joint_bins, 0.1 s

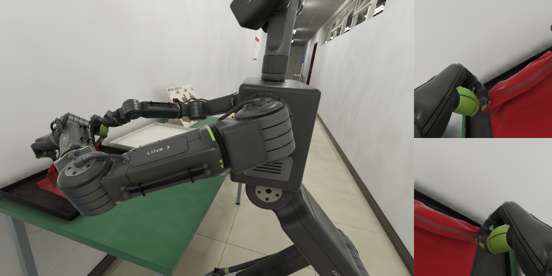R joints 68 28 -69 81 25 -60 67, 683 -123 890, 32 12 -94, 95 -12 30, 0, tips 16 39 123, 16 54 124, 7 45 63, -10 43 56, -22 42 51. L joints 70 22 -69 73 36 -50 51, 692 61 889, 26 -19 -95, -95 12 -29, 0, tips 16 -39 123, 17 -54 124, 7 -45 63, -10 -43 56, -22 -42 51. Torso joints 359. Base. Camera 71 618 1235, 18 -93 -33, -98 -21 6

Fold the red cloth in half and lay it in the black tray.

127 129 129 131 135 122 127 0 128 128 128 128 128 128 128 128 128 128 128 128 128 128 128 127 130 128 132 133 121 128 0 128 128 128 128 128 128 128 128 128 128 128 128 128 128 128 128 128 128 128
